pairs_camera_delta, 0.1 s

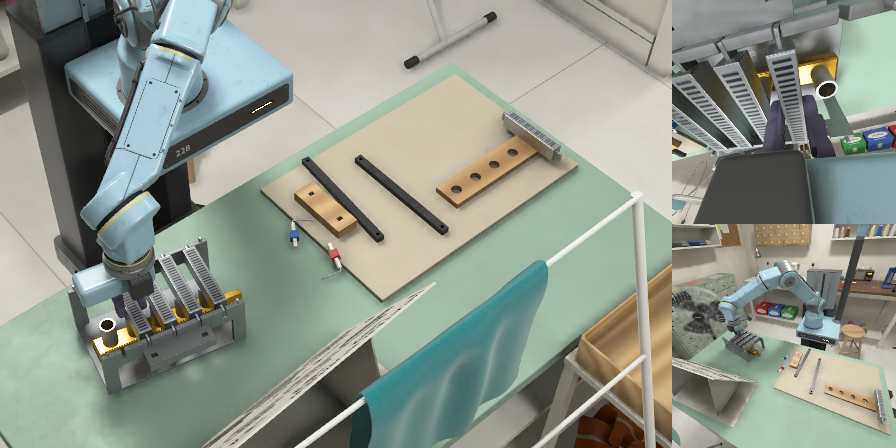R -282 110 1585, -2 66 75, -87 35 -34, 19. Camera 1369, 3 -66 -75

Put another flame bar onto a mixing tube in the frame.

position x=+0 y=+0 z=+0 rotation rx=+0.5 ry=-0.1 rz=+0.1 grip=+10
